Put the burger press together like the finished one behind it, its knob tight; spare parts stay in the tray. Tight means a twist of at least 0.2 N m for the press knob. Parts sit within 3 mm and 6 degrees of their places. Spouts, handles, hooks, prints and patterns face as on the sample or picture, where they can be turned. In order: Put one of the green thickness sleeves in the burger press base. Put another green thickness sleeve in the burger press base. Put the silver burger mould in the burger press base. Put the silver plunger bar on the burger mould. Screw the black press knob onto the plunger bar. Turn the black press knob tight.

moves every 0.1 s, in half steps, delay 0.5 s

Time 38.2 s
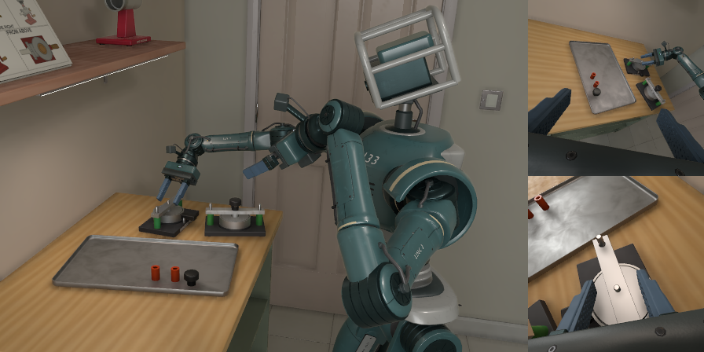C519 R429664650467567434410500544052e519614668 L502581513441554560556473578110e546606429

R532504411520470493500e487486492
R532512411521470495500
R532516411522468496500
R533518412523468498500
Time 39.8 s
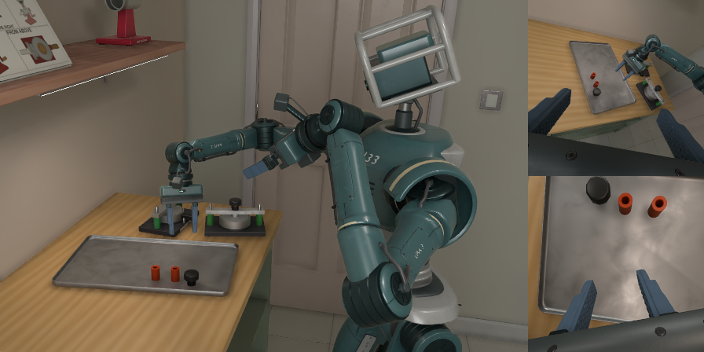C519 R451663590509596474405500469052e503607653 L502581513441554560556473578110e546606429

R515510445510480507500
R510506463508486504500
R504502482
hold
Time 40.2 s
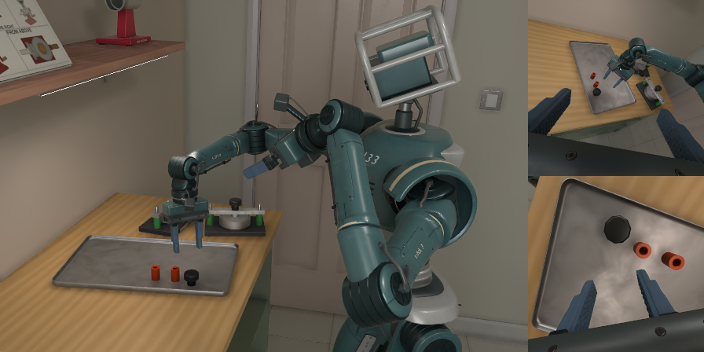C519 R457666571506599491414500448052e495606639 L502581513441554560556473578110e546606429

R500500500
hold
R500504500
R500516500
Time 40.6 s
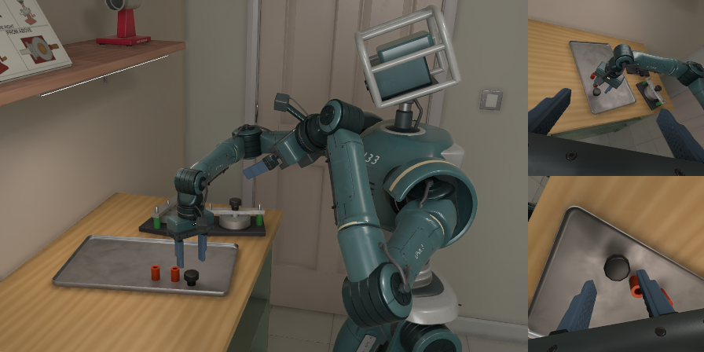C519 R460668559501600500423501436052e491605627 L502581513441554560556473578110e546606429

R500530500498500501500
R502538499
R500540500
R500534500
R500526500
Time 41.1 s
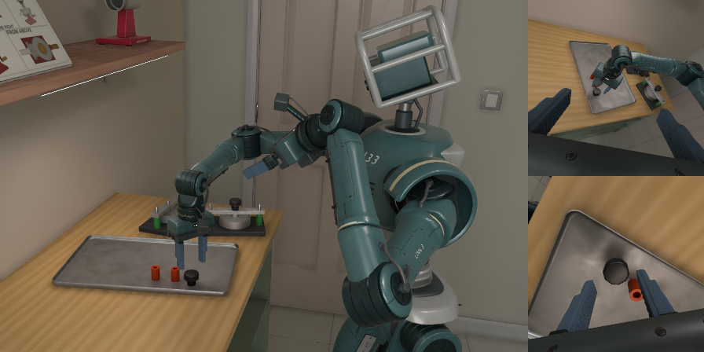C519 R461668558501600500424501436052e491605627 L502581513441554560556473578110e546606429

R500512500
R500504500
hold
hold
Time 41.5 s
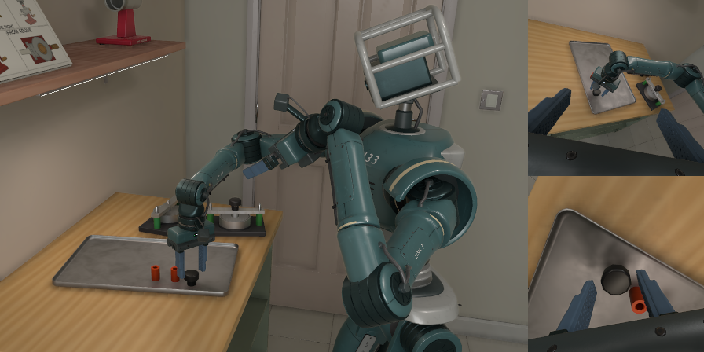C519 R461675558500600500424500436052e492609626 L502581513441554560556473578110e546606429

R500500500500500500483
hold
hold
hold
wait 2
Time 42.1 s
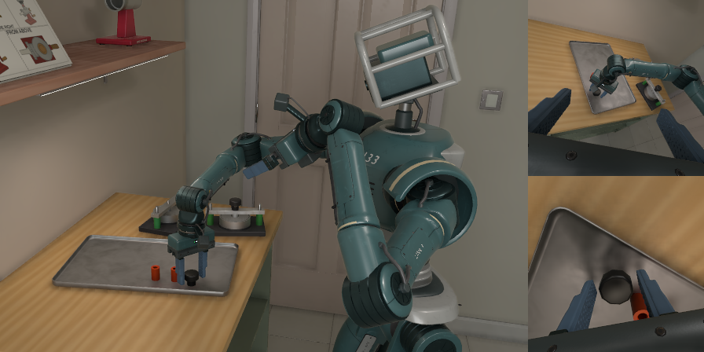C519 R461679558500600500424500436052e492611626 L502581513441554560556473578110e546606429

R500492500
R500476500500500500496
R494460516500494500500
R486450539500488500500
R479454567500482500500
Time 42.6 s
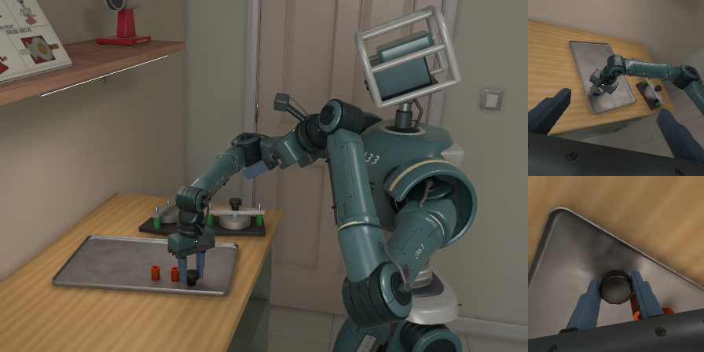C519 R461679558500600500424500436038e492611626 L502581513441554560556473578110e546606429

R473464586502480499500
R470474595502478499500
R468480599500478500500
R468484599500478500500
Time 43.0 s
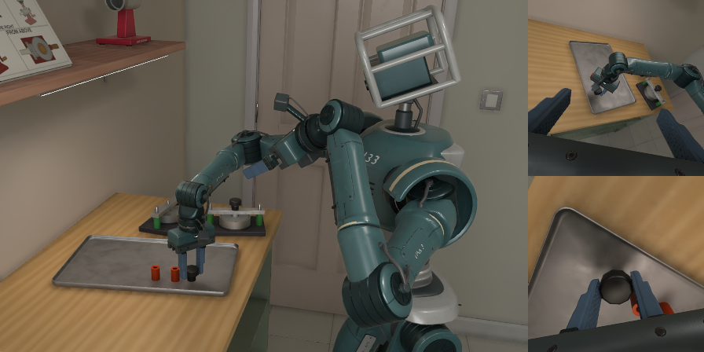C519 R460674559500600500425500434038e492608627 L502581513441554560556473578110e546606429

R468486599500478500500
R468486599502478499500
R469486601503478500500
R468486599501478502500
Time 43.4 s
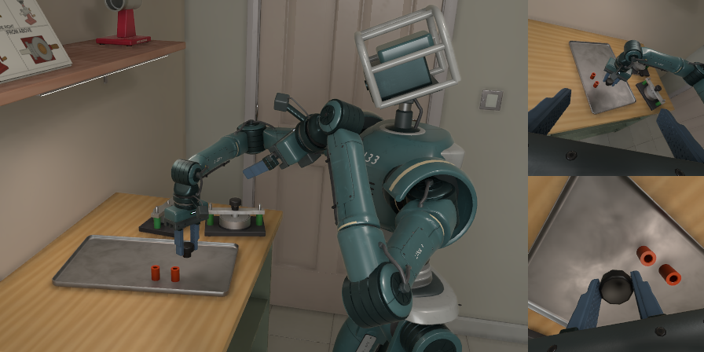C519 R455666576501600500435500424038e495604639 L502581513441554560556473578110e546606429

R468486599500478500500
R468486599500478500500
R468486599501476502500
R468486599501476502500
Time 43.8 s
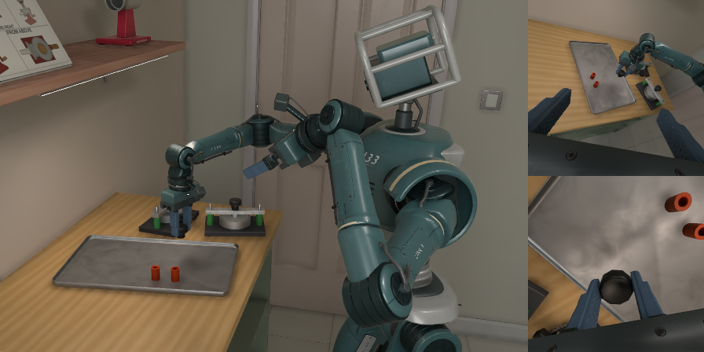C519 R448663597501600500448500415038e501602650 L502581513441554560556473578110e546606429

R468484599502478499500
R470486595502480499500
R472488587501480502500
R477490574501482502500
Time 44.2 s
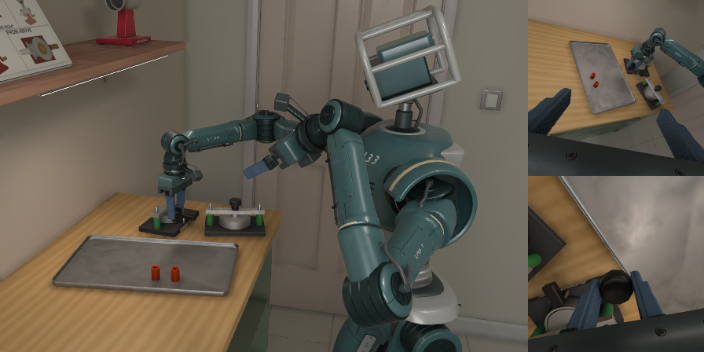C519 R441660619501600500462500407038e505601657 L502581513441554560556473578110e546606429

R483492552501488502500
R489494530502492499500
hold
hold
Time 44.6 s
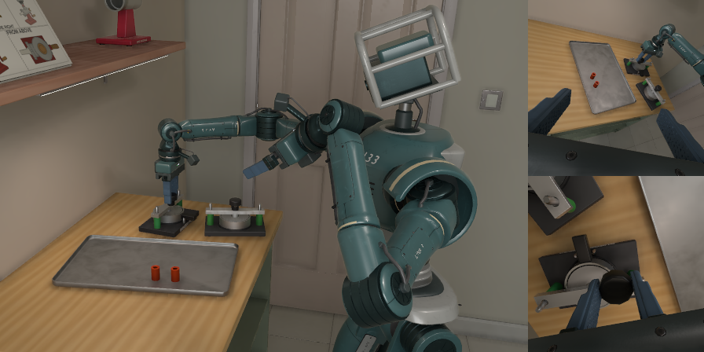C519 R434657639501600500478500403038e506600658 L502581513441554560556473578110e546606429

hold
hold
R500512500
R500524500498500501500
